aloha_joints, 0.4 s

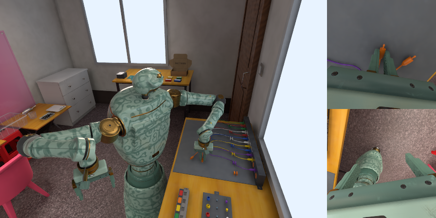R joints 71 109 -38 132 -110 123 -172, 298 -427 259, 0 1 -100, -36 -93 -1, 110. L joints 93 52 -106 129 97 -91 49, 379 199 14, -1 0 -100, -86 -51 1, 12. Torso joints 232. Base. Camera 825 -556 860, -63 61 -48, 71 70 -5
[1.626, 0.899, -1.849, 2.258, 1.700, -1.587, 0.854, 0.10, 1.233, 1.910, -0.655, 2.301, -1.912, 2.141, -3.010, 1.00, 0.232, 0.000, 0.000, 0.000]

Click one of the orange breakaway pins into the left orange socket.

[1.755, 0.934, -1.811, 2.235, 1.893, -1.655, 0.849, 0.00, 1.233, 1.910, -0.655, 2.301, -1.912, 2.141, -3.010, 1.00, 0.232, 0.000, 0.000, 0.000]
